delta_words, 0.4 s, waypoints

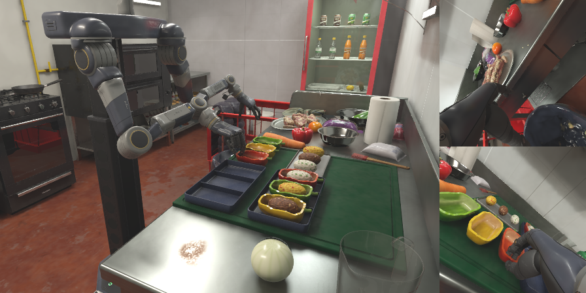R 70 416 1057, 27 95 -14, 85 -31 -42, 4, tips 15 36 125, 24 54 126, 6 55 125, -10 40 66, -21 39 60. L 171 434 1689, 17 94 31, -86 -1 50, 96, tips 15 13 123, 24 -106 124, 6 -107 125, -10 -41 66, -21 -39 60. Base. Camera 1350, 0 35 94, 100 1 0

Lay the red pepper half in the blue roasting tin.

R up 3 away 1 close 4t501514496i499498498m499493498r500500496l501500496 L right 27 up 50 near 79 tipnear 7 cw 2 tipleft 4t500500501i500500500m500500500r500501501l500500500 B500500500
